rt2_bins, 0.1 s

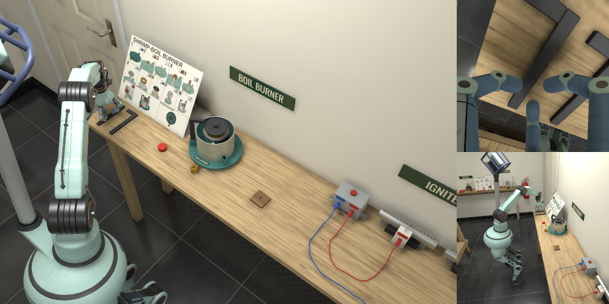R 438 448 24, 1 0 -100, -1 -100 0, 29, tips 0 -23 132, 19 12 132, -20 11 132. Base. Camera -253 -797 1330, 50 40 -76, 63 -78 0

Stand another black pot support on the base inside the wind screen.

0 127 128 125 128 128 128 202 128 128 128 128 128 128 128 128 128 128 128 128
